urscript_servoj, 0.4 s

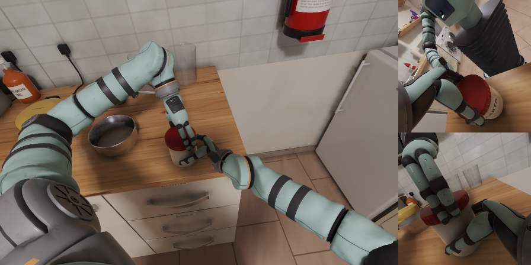R joints 74 -7 -80 58 -95 4 -126, 376 350 33, -48 81 -34, 86 52 0, 73, tips 12 -7 104, 18 79 106, 3 79 105. L joints 23 72 -4 105 155 -123 -34, 371 350 96, 0 1 -100, 31 95 1, 81, tips 12 12 103, 18 -85 106, 3 -82 106. Torso joints 235. Camera 129 55 500, 50 47 -72, 61 -78 -8
servoj([1.2881, -0.1151, -1.3973, 1.0144, -1.6649, 0.0683, -2.1905]) # right
rq_move(24) # right
set_thumb([0.012, -0.007, 0.104]) # right
set_index([0.018, 0.079, 0.106]) # right
set_middle([0.003, 0.079, 0.105]) # right
servoj([0.4082, 1.2536, -0.0644, 1.8364, 2.7123, -2.1504, -0.5916]) # left
rq_move(0) # left
set_thumb([0.012, 0.012, 0.103]) # left
set_index([0.018, -0.085, 0.106]) # left
set_middle([0.003, -0.082, 0.106]) # left
set_torso([0.235])

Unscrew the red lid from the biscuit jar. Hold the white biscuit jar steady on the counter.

servoj([1.2908, -0.1193, -1.3992, 1.0063, -1.6261, 0.0676, -2.2254]) # right
rq_move(73) # right
set_thumb([0.014, 0.020, 0.107]) # right
set_index([0.018, 0.064, 0.107]) # right
set_middle([0.003, 0.067, 0.104]) # right
servoj([0.3726, 1.2294, -0.0163, 1.8506, 2.6662, -2.1202, -0.5428]) # left
rq_move(41) # left
set_thumb([0.013, -0.021, 0.107]) # left
set_index([0.017, -0.067, 0.108]) # left
set_middle([0.004, -0.071, 0.105]) # left
